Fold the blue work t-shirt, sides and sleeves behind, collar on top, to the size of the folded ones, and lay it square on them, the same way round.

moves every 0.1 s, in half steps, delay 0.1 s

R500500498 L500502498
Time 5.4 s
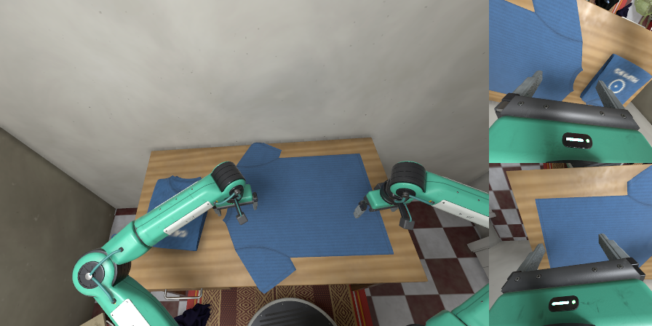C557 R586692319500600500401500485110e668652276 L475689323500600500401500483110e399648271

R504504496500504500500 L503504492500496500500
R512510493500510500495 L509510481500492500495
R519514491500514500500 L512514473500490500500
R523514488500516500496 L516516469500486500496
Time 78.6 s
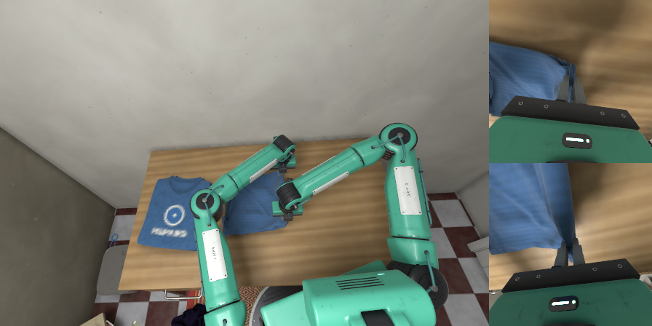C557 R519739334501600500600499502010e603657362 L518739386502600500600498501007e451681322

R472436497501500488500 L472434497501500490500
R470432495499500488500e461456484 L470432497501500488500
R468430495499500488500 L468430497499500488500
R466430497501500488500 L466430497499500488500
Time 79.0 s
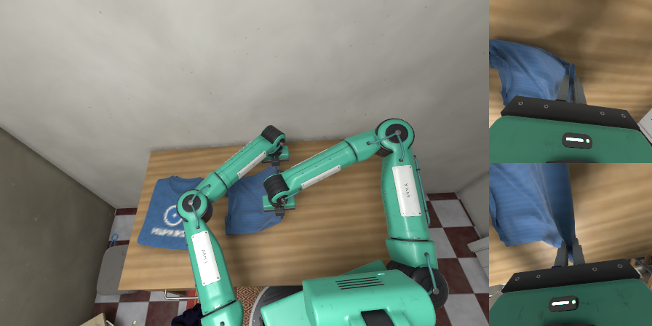C557 R511722333511599500599489502009e592646358 L511722386511599500599489501007e441674318

R466430497501500488500 L464430499501500488500
R464428497499500488500 L462428498501500488500
R464428497499500488500 L464428497499500488500
R464430499501500488500 L464428497499500488500
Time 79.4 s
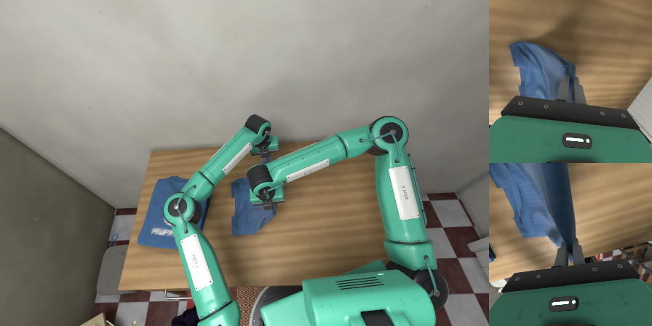C557 R503705333520598500598480502009e582638353 L503706386521598500598479501007e434669315

R464432497501500488500 L464430499501500488500
R464432497501500488500 L462432498501500488500
R462434496501500490500 L462434496499500490500
R464436497501500490500e450462459 L464436497501500490500
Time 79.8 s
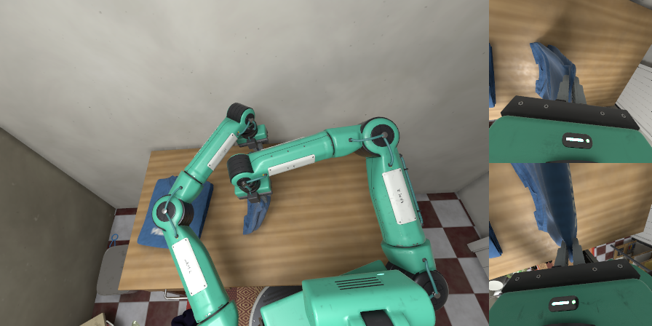C557 R495690333529596501596471501009e571632347 L494690386529596500596471501007e429664311

R466440497499500488500e449448443 L468438499501500490500
R468444495501500490500e452444435 L468440497501500490500
R470448495501500492500e454450435 L470446497501500492500
R472450497501500492500e455468446 L472450497501500492500
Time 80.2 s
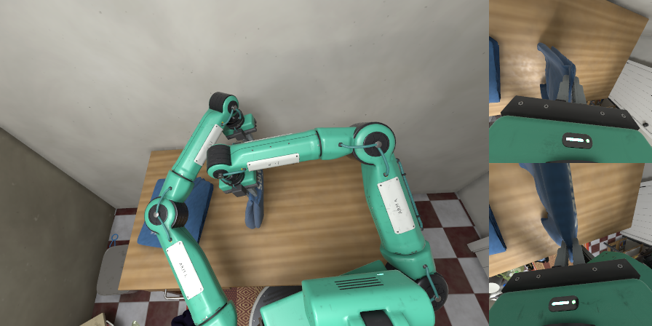C557 R488678333535594501594465501009e563622337 L487678386535594501594465501007e427661309

R474454498501500492500e455488462 L474454498499500492500
R476458498501500492500e457492464 L476460500499500492500
R480464498501500494500e460488460 L480464500501500494500
R482470496501500494500e465494469 L482468496500500496500
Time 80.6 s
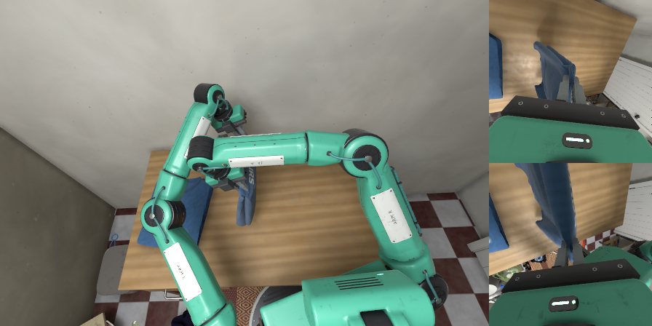C557 R481667333541591501591459501009e552616324 L480667386541591500591459501007e427656307

R492482497e477502486 L490480495
hold
R504500500
hold
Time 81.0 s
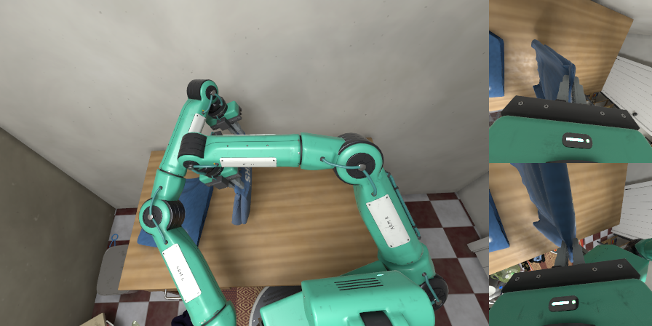C557 R480664333542591501591458501009e550616322 L479664386542591500591458501007e427655307

hold
hold
hold
R504502496
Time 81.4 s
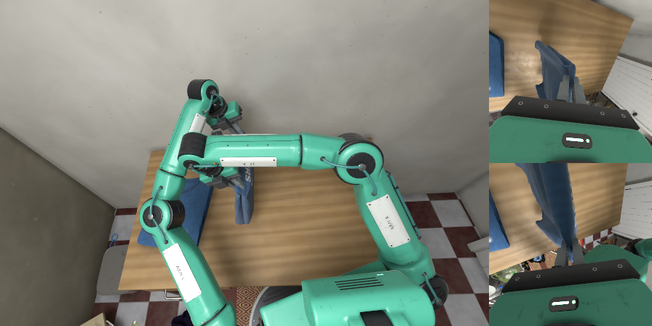C557 R480664333542591501591458501009e550616322 L479664386542591500591458501007e427655307

hold
hold
R502500498
hold
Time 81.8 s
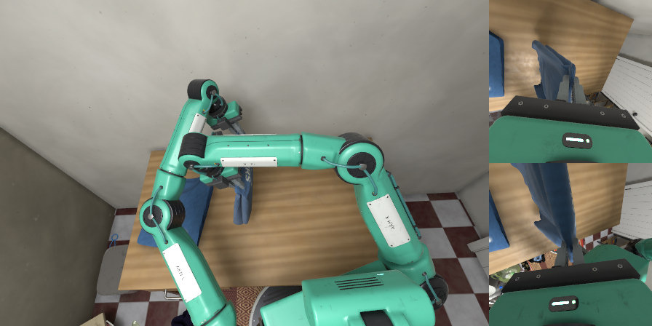C557 R480664333542591501591458501009e550616322 L479664386542591500591458501007e427655307

hold
hold
hold
hold
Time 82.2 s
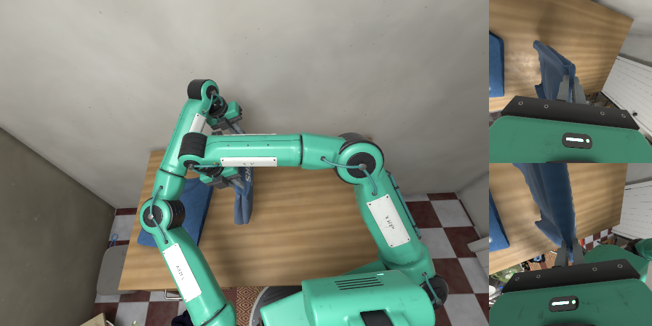C557 R480664333542591501591458501009e550616322 L479664386542591500591458501007e427655307

hold
hold
hold
hold
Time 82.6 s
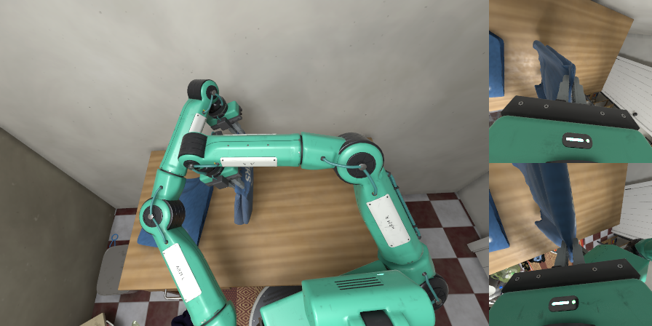C557 R480664333542591501591458501009e550616322 L479664386542591500591458501007e427655307

hold
hold
B501500503
B502502514
B505505531
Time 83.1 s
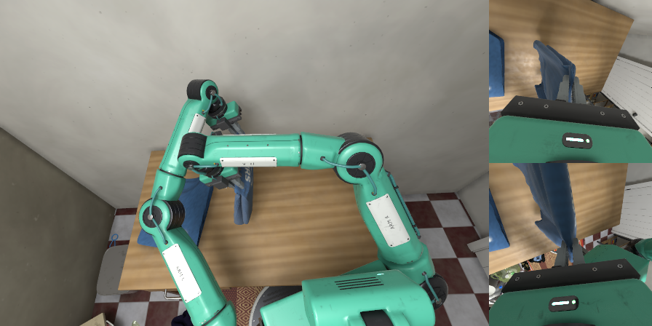C557 R479664332542591501591458502009e549616322 L478664385542591500591458502007e427655307

L496500498502498498500 B508507545
B509508556
L498502498500500498500 B510509563
B510510565
